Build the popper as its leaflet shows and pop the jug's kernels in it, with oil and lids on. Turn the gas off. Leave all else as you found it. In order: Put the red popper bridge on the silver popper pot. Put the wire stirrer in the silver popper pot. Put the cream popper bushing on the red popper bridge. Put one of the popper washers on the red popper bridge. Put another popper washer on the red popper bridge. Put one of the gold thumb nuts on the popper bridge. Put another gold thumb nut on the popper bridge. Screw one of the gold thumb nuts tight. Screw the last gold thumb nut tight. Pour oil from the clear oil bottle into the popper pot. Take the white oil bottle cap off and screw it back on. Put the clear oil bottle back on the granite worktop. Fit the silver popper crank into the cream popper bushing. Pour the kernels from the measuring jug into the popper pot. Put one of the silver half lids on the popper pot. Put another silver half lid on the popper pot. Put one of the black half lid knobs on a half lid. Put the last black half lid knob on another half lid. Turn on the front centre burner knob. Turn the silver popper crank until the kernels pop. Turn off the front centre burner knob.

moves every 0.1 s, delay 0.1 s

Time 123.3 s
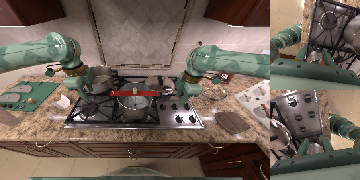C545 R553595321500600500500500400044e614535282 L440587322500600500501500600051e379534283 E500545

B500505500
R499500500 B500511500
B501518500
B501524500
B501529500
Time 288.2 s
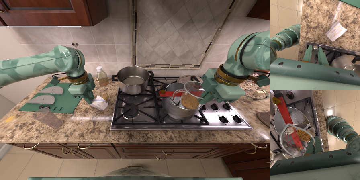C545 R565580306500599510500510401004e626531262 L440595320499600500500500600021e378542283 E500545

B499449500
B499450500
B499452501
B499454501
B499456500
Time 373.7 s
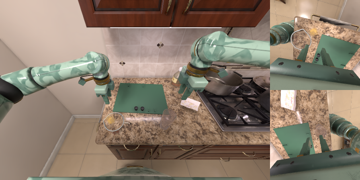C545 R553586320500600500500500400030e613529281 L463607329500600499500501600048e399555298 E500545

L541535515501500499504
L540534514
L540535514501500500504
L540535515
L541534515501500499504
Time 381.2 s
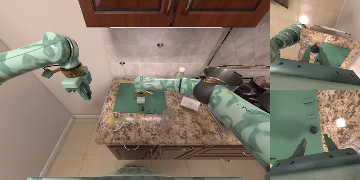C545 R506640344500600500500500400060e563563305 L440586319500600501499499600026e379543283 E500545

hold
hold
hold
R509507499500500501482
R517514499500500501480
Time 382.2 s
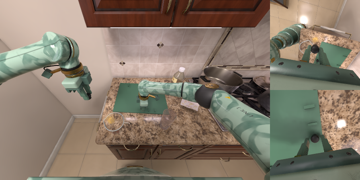C545 R511648343500600500500500400040e566568303 L440586319500600501500499600026e379543283 E500545

hold
hold
R500500499501500500460
hold
R500499499500500500500
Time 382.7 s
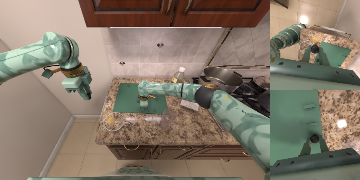C545 R511649343500600501500501400026e566568303 L440586319500600501499499600026e379543283 E500545

R500499500
R500498500
R500489500
R501478499
R502466499
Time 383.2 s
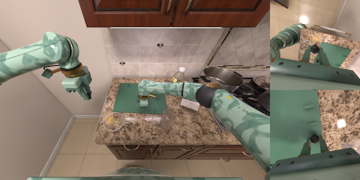C545 R511644343500600501500501400026e567565304 L440586319500600501499499600026e379543283 E500545

R503458497e511472505
R513453492e523467502
R524452486
R535454481
R540455478
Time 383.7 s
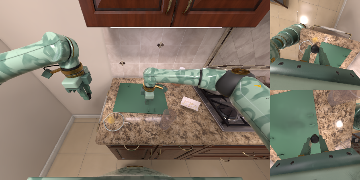C545 R520620338499600501500501400026e582549303 L440586319500600501499499600026e379543283 E500545

R542456476
R542456476
R542457476
R543456476
R543456476
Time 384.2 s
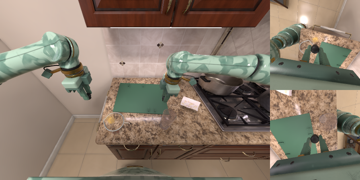C545 R542597326499600501500501400026e605535290 L440586319500600501499499600026e379543283 E500545

R540459477
R524474485
R509490494
hold
hold
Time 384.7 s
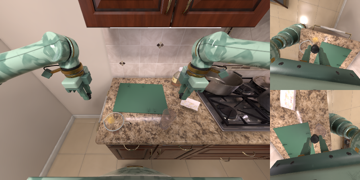C545 R553586320499600500500500400026e614530281 L440586319500600501499499600026e379543283 E500545

hold
hold
hold
R500499500
hold
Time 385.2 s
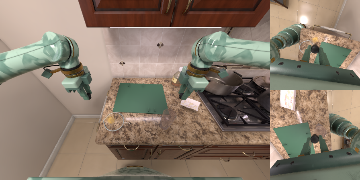C545 R553586320499600500500500400026e614530281 L440586319500600501499499600026e379543283 E500545

hold
hold
hold
hold
hold
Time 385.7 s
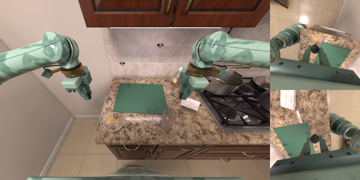C545 R553586320499600500500500400026e614530281 L440586319500600501499499600026e379543283 E500545

hold
B500499500
B500497500
B500494500
B500490500
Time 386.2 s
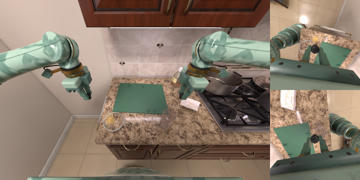C545 R553586320499600500500500400026e614530281 L440586319500600501500499600026e379543283 E500545

B500487500
B500485500
B500482500
B499479500
B499476500
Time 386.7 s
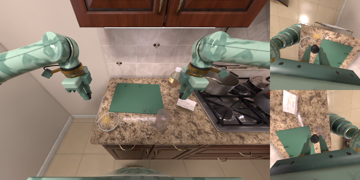C545 R553586320499600500500500400026e614530280 L440586319500600501500499600026e379543283 E500545

B500473500
B500471500
B500469500
B500466500
R501500499 B499463500
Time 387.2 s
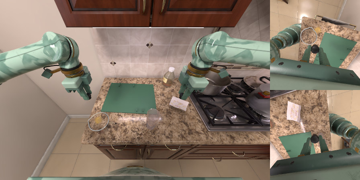C545 R553586320499600500500500400026e614530281 L440586319500600501499499600026e379543283 E500545

B499461500
B499459500
B500456500
B500454500
B499453500
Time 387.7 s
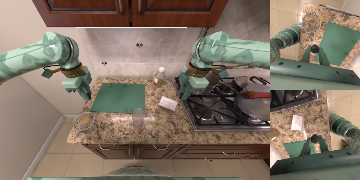C545 R553586320499600500500500400026e614530280 L440586319500600501500499600026e379543283 E500545

B499451500
B499449500
B499448500
B500446500
B500445500
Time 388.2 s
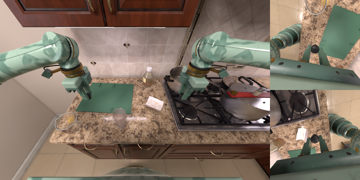C545 R553586320499600500500500400026e614530281 L440586319500600501500499600026e379543283 E500545

B499443499
B499442499
B499442500
B499441500
B499439500
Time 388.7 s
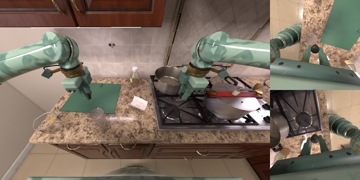C545 R553586320499600500500500400026e614530281 L440586319500600501499499600026e379543283 E500545

B500439500
B500438500
B499438500
B499438500
B499438500
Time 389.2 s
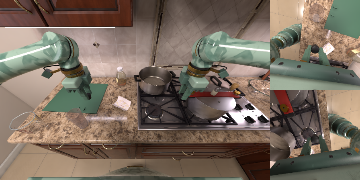C545 R553586320499600500500500400026e614530280 L440586319500600501499499600026e379543283 E500545

B499439500
B499439500
B499438500
B499440500
B500440500
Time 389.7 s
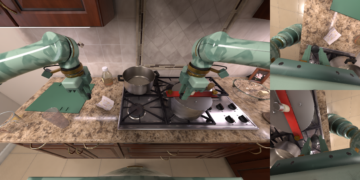C545 R553586320499600500500500400026e614530280 L440586319500600501499499600026e378543283 E500545

B500441500
R499500500500500499500 B499442500
B499443500
R500499499 L500499499 B499445500
B499446500
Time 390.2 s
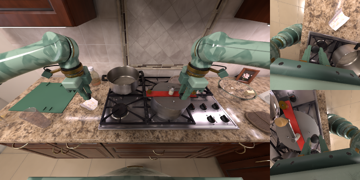C545 R553586320500600500500500400026e614530281 L440586319500600501499499600026e379543283 E500545

B499447499
B500449500
B500450500
B499452500
B499454500
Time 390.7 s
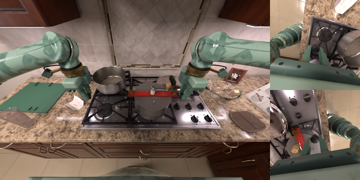C545 R553586320500600500500500400026e614530281 L440586319500600501499499600026e378543283 E500545

B499456500
B500458500
B500461500
B499463500
B499465500
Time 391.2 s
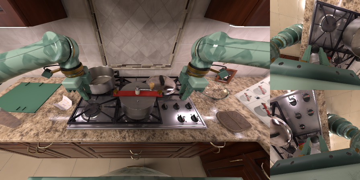C545 R553586320500600500500500400026e614530280 L440586319500600501499499600026e379543283 E500545

B500468500
B500470500
B500473500
B500476500
B499479500
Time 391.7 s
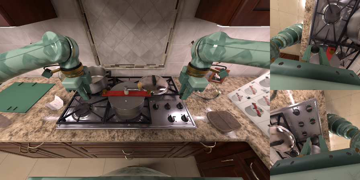C545 R553586320500600500500500400026e614530281 L440586319500600501499499600026e378543283 E500545

B499481500
B500484500
B500487500
B500490499
B500493500
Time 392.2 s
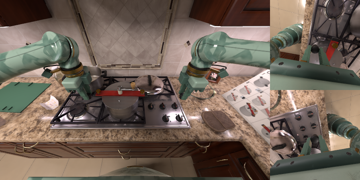C545 R553586320500600500500500400026e614530281 L440586319500600501499499600026e378543283 E500545

B500496500
hold
hold
hold
hold
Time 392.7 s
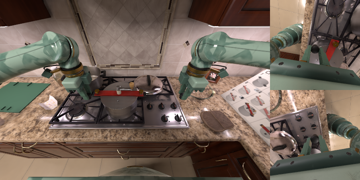C545 R553586320500600500500500400026e614530281 L440586319500600501499499600026e379543283 E500545

hold
hold
hold
hold
hold
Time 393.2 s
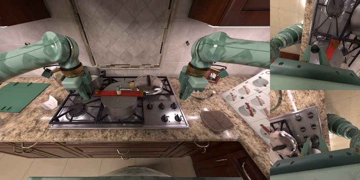C545 R553586320500600500500500400026e614530281 L440586319500600501499499600026e379543283 E500545

hold
hold
hold
hold
hold
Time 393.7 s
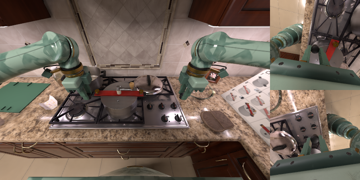C545 R553586320500600500500500400026e614530281 L440586319500600501499499600026e379543283 E500545

hold
L516500518
L532501536
L541502544500501500500
L541501545
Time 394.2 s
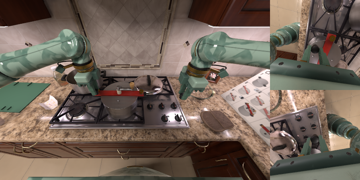C545 R553586320500600500500500400026e614530281 L451586331500600500500500600026e391543294 E500545

L540501544
L539501542
L539501543501501499500
L538504542
L529517531
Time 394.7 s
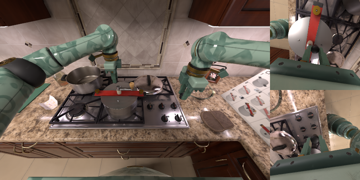C545 R553586320500600500500500400026e614530281 L471588354500600498501502600026e419544306 E500545

L518529519502500500500
L507527509
L501517503
L500508500
hold
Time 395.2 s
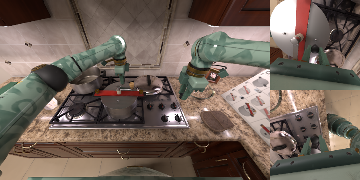C545 R553586320500600500500500400026e614530281 L476599360500600500501500600026e427551307 E500545

hold
hold
hold
hold
hold
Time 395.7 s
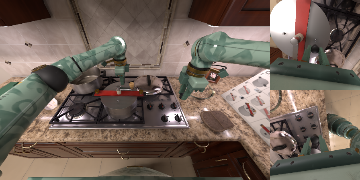C545 R553586320500600500500500400026e614530281 L476599360500600500501500600026e427551307 E500545

hold
hold
hold
hold
hold
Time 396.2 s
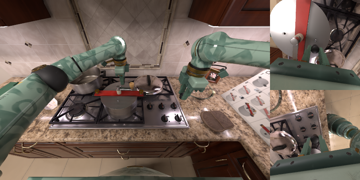C545 R553586320500600500500500400026e614530281 L476599360500600500501500600026e427551307 E500545

hold
hold
hold
hold
hold
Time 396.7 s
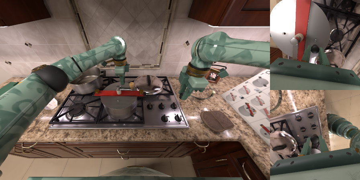C545 R553586320500600500500500400026e614530281 L476599360500600500501500600026e427551307 E500545

hold
hold
hold
hold
hold
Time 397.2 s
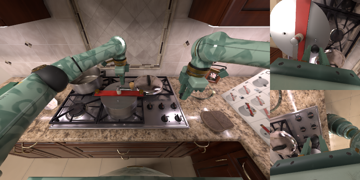C545 R553586320500600500500500400026e614530281 L476599360500600500501500600026e427551307 E500545

hold
L494501499
L488502499
L488507499
L492511499
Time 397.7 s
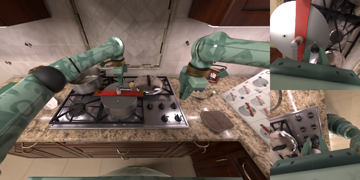C545 R553586320500600500500500400026e614530281 L473600359500600500502500600026e424552307 E500545

L497510499
L500507499
L500505499
L500505499
hold
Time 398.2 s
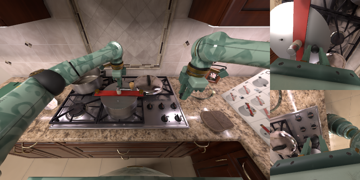C545 R553586320500600500500500400026e614530281 L472605359500600500501500600026e423554306 E500545

hold
hold
hold
hold
hold
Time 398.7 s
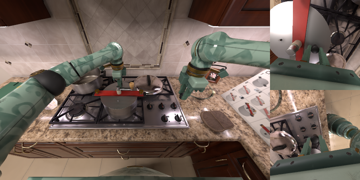C545 R553586320500600500500500400026e614530281 L472605359500600500501500600026e423554306 E500545

hold
hold
hold
hold
hold
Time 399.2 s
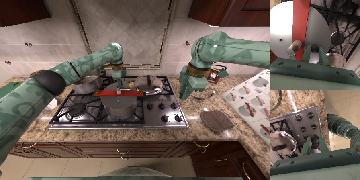C545 R553586320500600500500500400026e614530281 L472605359500600500501500600026e423554306 E500545

L501503500
L501506500
L500507499
L500510499
L500513500
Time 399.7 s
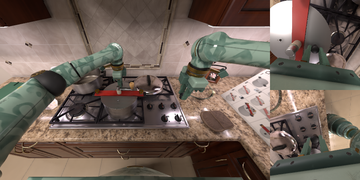C545 R553586320500600500500500400026e614530281 L472606360500600501501499600026e423555307 E500545

L501515500
L501516500
hold
hold
hold
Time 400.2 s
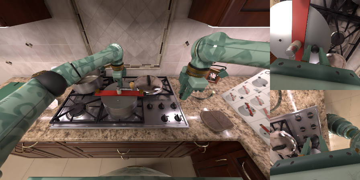C545 R553586320500600500500500400026e614530282 L472606360500600501501499600026e424555307 E500545

hold
hold
hold
hold
hold
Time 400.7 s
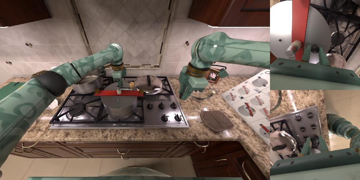C545 R553586320500600500500500400026e614530282 L472606360500600501501499600026e424555307 E500545

hold
hold
hold
hold
L501511500
